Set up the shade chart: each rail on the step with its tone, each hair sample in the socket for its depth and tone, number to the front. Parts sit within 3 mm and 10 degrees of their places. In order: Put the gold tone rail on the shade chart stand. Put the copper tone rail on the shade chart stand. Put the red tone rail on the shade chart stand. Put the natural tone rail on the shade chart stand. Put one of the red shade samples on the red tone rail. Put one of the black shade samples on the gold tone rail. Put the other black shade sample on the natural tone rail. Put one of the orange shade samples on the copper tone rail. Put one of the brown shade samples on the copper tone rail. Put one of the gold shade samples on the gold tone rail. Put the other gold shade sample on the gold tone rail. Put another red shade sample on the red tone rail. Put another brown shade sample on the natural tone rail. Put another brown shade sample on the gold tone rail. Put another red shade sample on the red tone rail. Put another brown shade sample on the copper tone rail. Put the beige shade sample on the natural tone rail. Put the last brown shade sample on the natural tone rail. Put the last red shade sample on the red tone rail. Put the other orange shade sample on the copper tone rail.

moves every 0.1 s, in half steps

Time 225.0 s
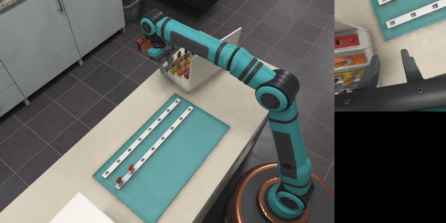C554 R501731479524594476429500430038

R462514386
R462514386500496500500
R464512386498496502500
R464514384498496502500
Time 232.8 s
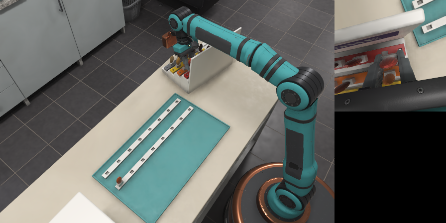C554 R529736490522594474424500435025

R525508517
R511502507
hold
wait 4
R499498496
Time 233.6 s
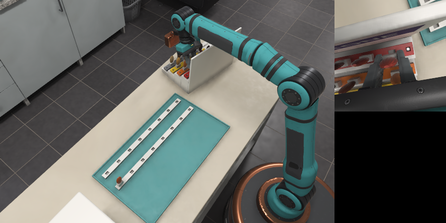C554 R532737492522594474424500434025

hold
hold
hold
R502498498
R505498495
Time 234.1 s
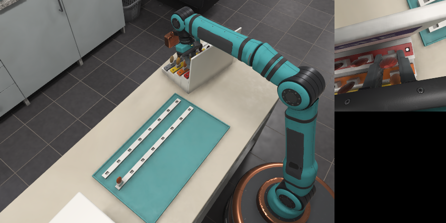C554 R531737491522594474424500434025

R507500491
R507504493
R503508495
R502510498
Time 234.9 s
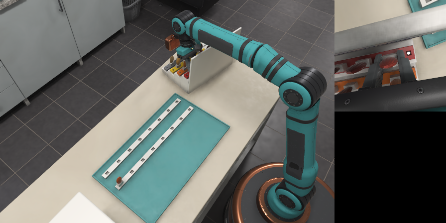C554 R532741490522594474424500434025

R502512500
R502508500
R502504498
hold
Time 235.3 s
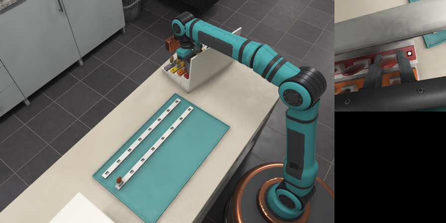C554 R532742490522594474424500434025

hold
R500498498500500500513
hold
hold
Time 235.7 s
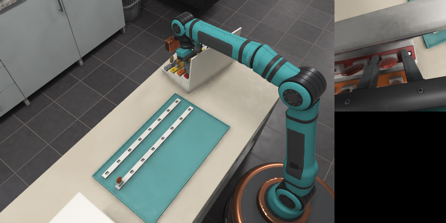C554 R532742490522594474424500434038

hold
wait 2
R502472500
R502446500
R504418499
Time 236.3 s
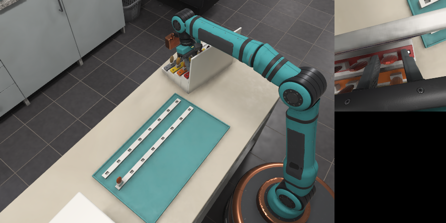C554 R532736490522594474424500434038

R501406496
R483402482500498500500
R461412463500494500500
R434442443500490500500
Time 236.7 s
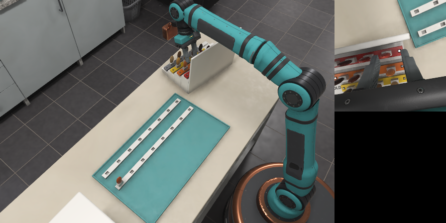C554 R528720486523594475426500433038

R416474431500490500500
R410498419498490500500
R413508413498490500500
R421510408498492500500
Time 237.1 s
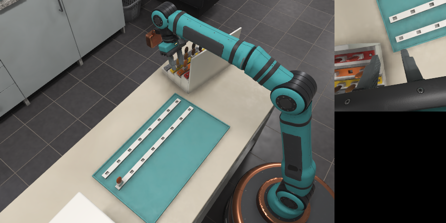C554 R513719474524594476430500428038

R426514403500494500500
R432518400500496500500
R435520398500496502500
R439520397498496502500
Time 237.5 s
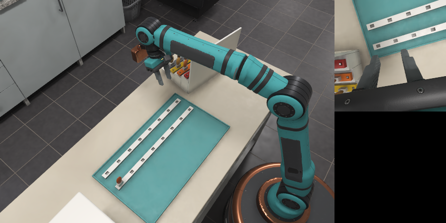C554 R498723453526594478433500426038

R441522395
R443522395500498500500
R445524394500498500500
R447524394
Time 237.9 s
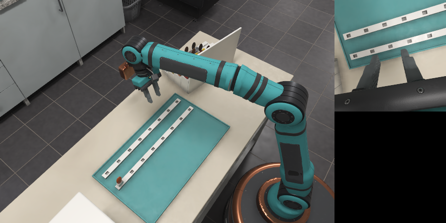C554 R487728433526594478435501424038

R449524394498498502500
R449524394498498502500
R451524392
R449526392500498500500
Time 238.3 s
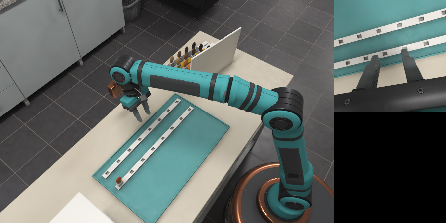C554 R478733413526594478436500423038

R451526392500498500500
R451526394
R453524393498498502500
R453524391
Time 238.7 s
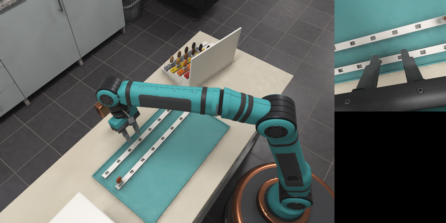C554 R468738392526594479437500422038

R453526391
R455526391500498500500
R457524391
R463522394
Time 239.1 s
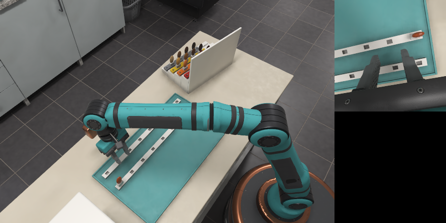C554 R459744372527594480438501422038

R471520403
R481516422
R490510443
R498502470
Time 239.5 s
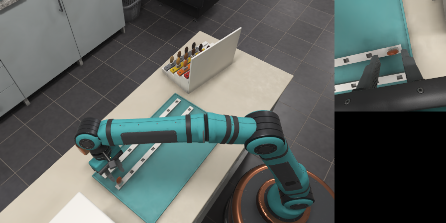C554 R456747358527594479438501422038

hold
hold
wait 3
R504496501
hold
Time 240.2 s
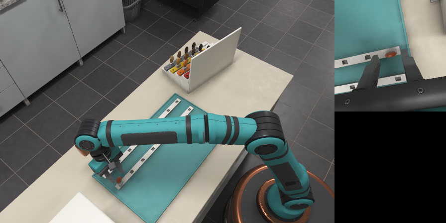C554 R456747357527594479438500422038

hold
hold
R504522499500498500500
R506546499
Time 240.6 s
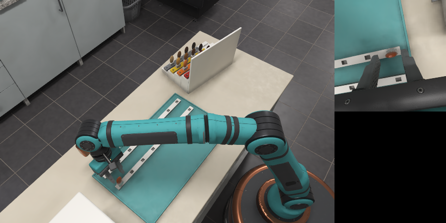C554 R456749357527594479438500421038

R506566499
R504566499
R502556500
R502540500
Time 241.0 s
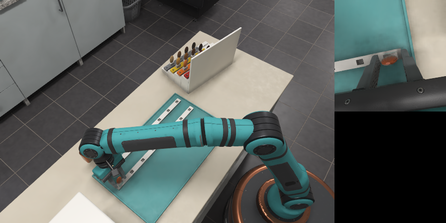C554 R456761357527594479439500421038

R502522500
hold
hold
hold
R502496500500500500481
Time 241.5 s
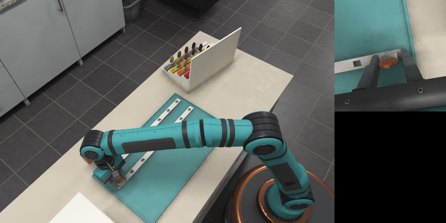C554 R456764357527594479438500421038

hold
hold
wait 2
R504496499500500502492
hold
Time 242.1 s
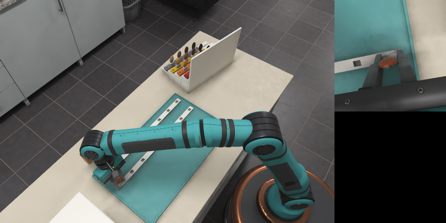C554 R456763357527594479438500421025

hold
hold
R502484500
R502470502
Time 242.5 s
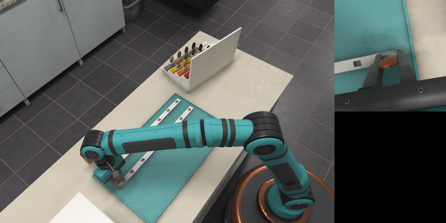C554 R456763357527594479438500421025

R502460502
R505458507
R516456526
R529454551498502500500
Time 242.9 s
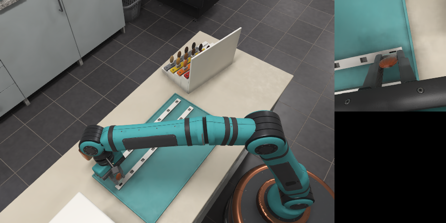C554 R457756359527594479439500421025

R543454577
R549458594500504500500
R553462606
R555466609502504500500
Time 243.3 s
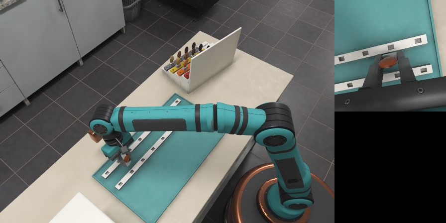C554 R465748375526594478437499423025

R558468611
R558470611500504500500
R558470611
R558470611502504500500
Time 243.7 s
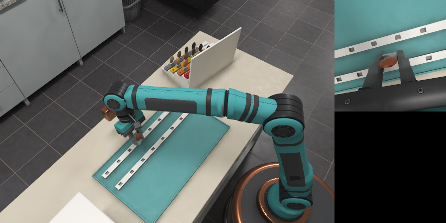C554 R475743396525594477435499424025

R558470611
R558468611502504500500
R557470609
R557470609500504500500
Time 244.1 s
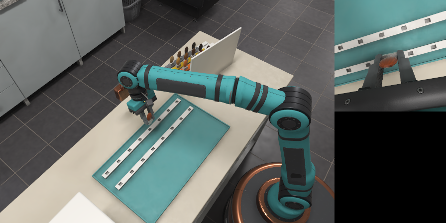C554 R485738417525594477433499426025

R558470611
R558470611502504500500
R558470611
R558470611502504500500
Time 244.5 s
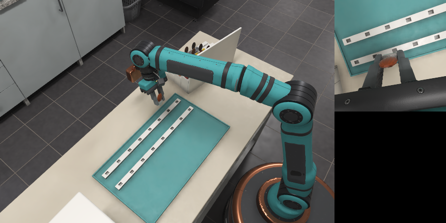C554 R494734436524594476431499427025

R556470611
R558472611500504498500
R558472611500504498500
R558472611500504500500
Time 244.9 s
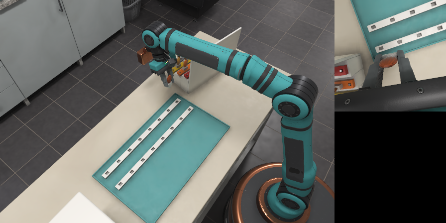C554 R504729457524594476429500429025

R558470611
R557470609502502500500
R558472611502504498500
R558476611
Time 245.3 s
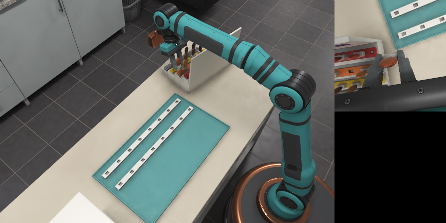C554 R515723480523594475428500431025

R560488611500504500500
R561502607500504500500
R562528598
R558552585502502500500
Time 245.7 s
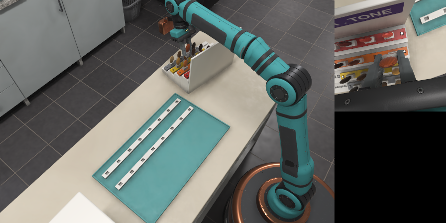C554 R526723501522594474426499433025

R548578558502502500500
R537588531
R523576509
R512556498
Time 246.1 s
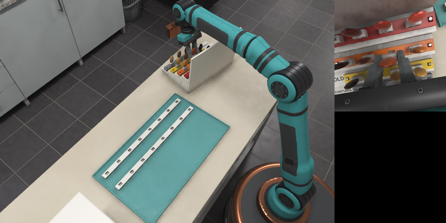C554 R534739509522594474425500434025

R505530495
hold
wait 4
R500498498
R499498496
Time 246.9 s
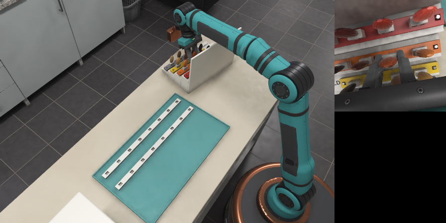C554 R534743509522594475425500434025

hold
hold
R500498498
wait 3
R500500500
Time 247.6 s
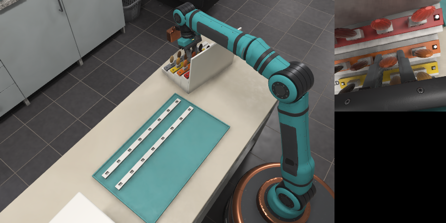C554 R534743508522594475425500434025

R500502500
R500506500
R502508498
R502510498
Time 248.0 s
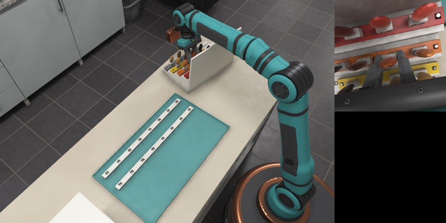C554 R534744509522594475425500434025

R502510498
R500510500
R500512500
R500512498
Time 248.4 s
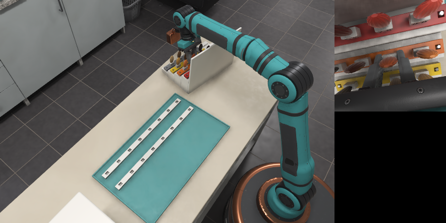C554 R534746509522594475425500434025

R502508498
hold
hold
R502498498500500500513
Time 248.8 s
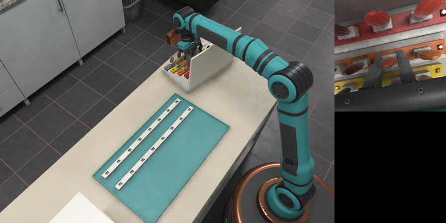C554 R534748509522594475425500434025

hold
hold
hold
hold
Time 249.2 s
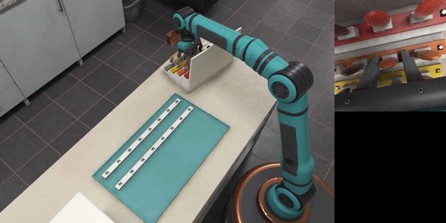C554 R534748509522594475425500434038

hold
R500472500
R500444500
R500416498
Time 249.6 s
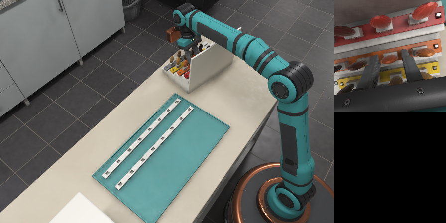C554 R534742509522594475425500434038

R500402498
R498390502502500502500
R495382507505500503540
R489384512509502507540
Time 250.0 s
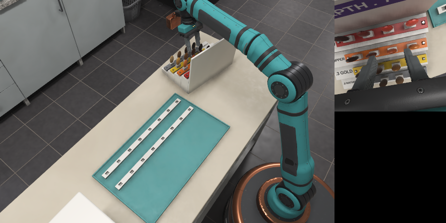C554 R533722510521595477425500434059

R486396516512502511540
R484422518512502511540
R486446518511500509500
R489472512507500505500
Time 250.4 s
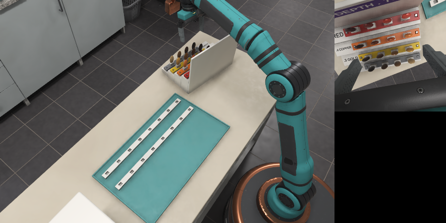C554 R530708513515598484425500434110

hold
hold
hold
hold
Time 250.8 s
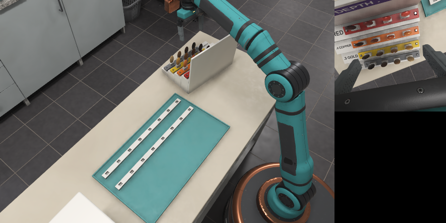C554 R530708514514598484425500434110

hold
hold
hold
hold
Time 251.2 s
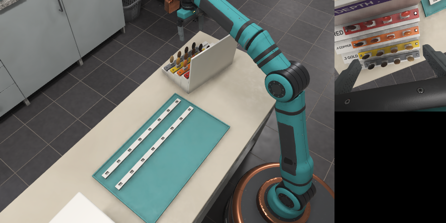C554 R530708514514598484425500434110

done
